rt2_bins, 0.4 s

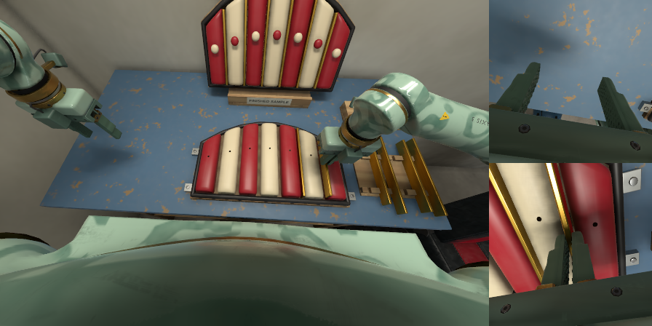R 358 -214 63, 0 0 -100, -1 -100 0, 6. L 375 379 126, 0 0 -100, 0 -100 0, 68. Base. Head 3 66. Camera 155 3 472, 41 2 -91, 5 -100 0

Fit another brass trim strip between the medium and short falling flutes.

0 128 128 121 128 128 128 255 128 128 128 128 128 128 98 128 128 128 128 128
